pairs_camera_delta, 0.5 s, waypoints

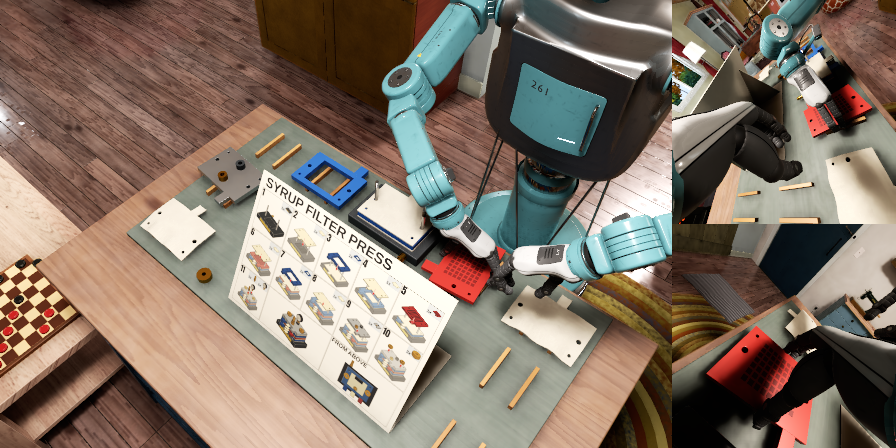R 271 83 1154, 3 61 79, 82 44 -37, 93, tips 15 -11 124, 22 97 125, 4 98 125. L 324 109 973, 3 61 79, 94 25 -23, 34, tips 15 -22 124, 21 -71 125, 4 -72 125. Base. Camera 1012, -3 -61 -79

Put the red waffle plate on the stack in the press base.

R: position x=+14 y=-60 z=-57 rotation rx=+0.7 ry=+11.6 rz=+15.3 grip=-15 thumb thumb_x=+1 thumb_y=+35 thumb_z=+4 index index_x=-1 index_y=-21 index_z=+1 middle middle_x=+0 middle_y=-11 middle_z=+0 | L: position x=+0 y=+0 z=+0 grip=+1 thumb thumb_x=+0 thumb_y=+0 thumb_z=+0 index index_x=+0 index_y=+0 index_z=+0 middle middle_x=+0 middle_y=+0 middle_z=+0 | base forward=+0 left=+0 turn_left=+0.0
